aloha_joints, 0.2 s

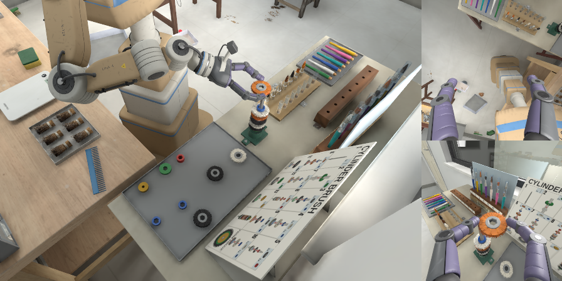R joints 26 48 -23 114 -33 -37 159, 551 -278 268, 87 29 -40, 32 -95 0, 48, tips 0 -31 146, 0 34 146. L joints 148 -1 -146 66 -78 73 -138, 421 213 479, 0 0 -100, 0 -100 0, 126, tips 0 75 146, 0 -74 147. Torso joints 575. Base. Camera 622 -822 804, -20 51 -83, 93 37 1
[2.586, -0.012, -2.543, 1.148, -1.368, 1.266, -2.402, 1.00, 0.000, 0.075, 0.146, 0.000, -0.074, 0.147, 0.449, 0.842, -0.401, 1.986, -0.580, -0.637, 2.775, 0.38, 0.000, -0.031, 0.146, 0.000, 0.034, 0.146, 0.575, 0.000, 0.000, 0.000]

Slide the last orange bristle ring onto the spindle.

[2.587, -0.011, -2.542, 1.149, -1.369, 1.266, -2.402, 1.00, 0.000, 0.075, 0.146, 0.000, -0.074, 0.147, 0.522, 0.806, -0.435, 1.897, -0.644, -0.506, 2.728, 0.27, 0.000, -0.021, 0.144, 0.000, 0.021, 0.143, 0.575, 0.000, 0.000, 0.000]
